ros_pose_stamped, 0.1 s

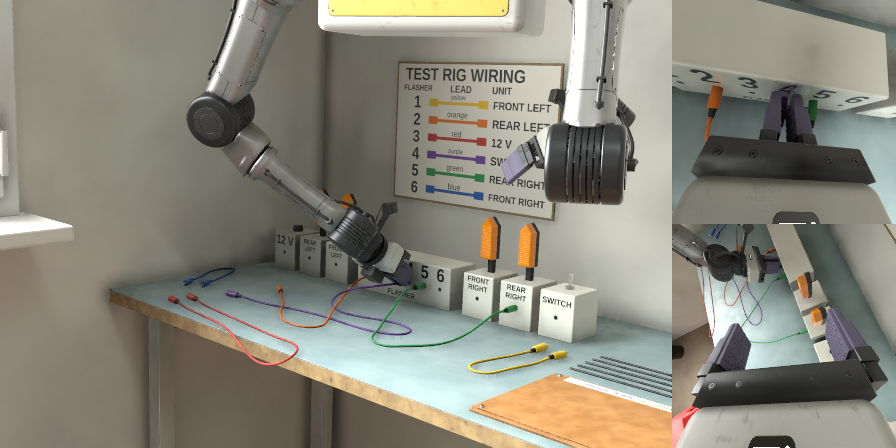R 236 -118 290, 41 68 -61, 80 -59 -12, 94. L 355 149 58, 75 -33 -58, -40 -91 1, 11. Base. Camera -1318 -388 456, 91 37 -17, 38 -92 2
right_pose: {position: {x: 0.2365, y: -0.1179, z: 0.2899}, orientation: {x: -0.812, y: -0.381, z: -0.368, w: 0.246}}
right_gripper: {position: 0.0940}
left_pose: {position: {x: 0.3547, y: 0.1488, z: 0.0584}, orientation: {x: 0.869, y: -0.182, z: 0.450, w: 0.097}}
left_gripper: {position: 0.0107}
base: {forward: 0.0000, left: 0.0000, turn_left: 0.000}

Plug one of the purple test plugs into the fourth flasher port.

right_pose: {position: {x: 0.2390, y: -0.1190, z: 0.2907}, orientation: {x: -0.811, y: -0.382, z: -0.369, w: 0.246}}
left_pose: {position: {x: 0.3659, y: 0.1446, z: 0.0614}, orientation: {x: 0.864, y: -0.181, z: 0.459, w: 0.098}}
left_gripper: {position: 0.0000}
